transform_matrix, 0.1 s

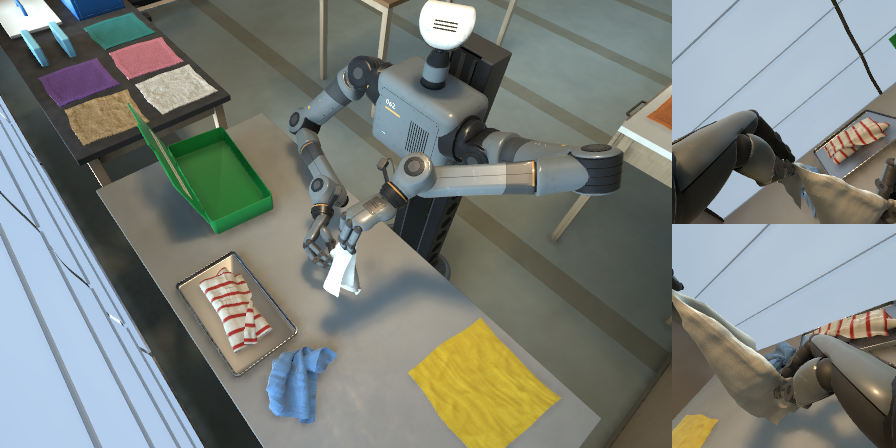R 501 124 124, 7 92 -38, 100 -7 0, 0, tips 16 38 124, 24 50 125, 6 49 125, -13 48 121. L 517 193 315, 37 -3 -93, -93 7 -37, 0, tips 16 -37 124, 24 -49 124, 6 -47 124, -13 -48 121. Base. Camera 904 588 1106, -40 -45 -80, -77 64 3
right matrix: 0.027 0.997 0.070 0.501 0.384 -0.075 0.920 0.124 0.923 0.002 -0.385 0.124; gripper: 0.000; thumb: 0.016 0.038 0.124; index: 0.024 0.050 0.125; middle: 0.006 0.049 0.125; ring: -0.013 0.048 0.121
left matrix: -0.079 -0.926 0.369 0.517 -0.997 0.074 -0.027 0.193 -0.002 -0.370 -0.929 0.315; gripper: 0.000; thumb: 0.016 -0.037 0.124; index: 0.024 -0.049 0.124; middle: 0.006 -0.047 0.124; ring: -0.013 -0.048 0.121
base: 0.000 0.000 0.000

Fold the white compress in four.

right matrix: 0.029 0.998 0.059 0.502 0.416 -0.066 0.907 0.117 0.909 -0.001 -0.417 0.125; thumb: 0.022 0.078 0.103; index: 0.022 0.027 0.114; middle: 0.006 0.036 0.118; ring: -0.013 0.049 0.121
left matrix: -0.079 -0.929 0.361 0.519 -0.997 0.075 -0.026 0.191 -0.003 -0.362 -0.932 0.312; thumb: 0.021 -0.072 0.107; index: 0.023 -0.031 0.115; middle: 0.006 -0.038 0.119
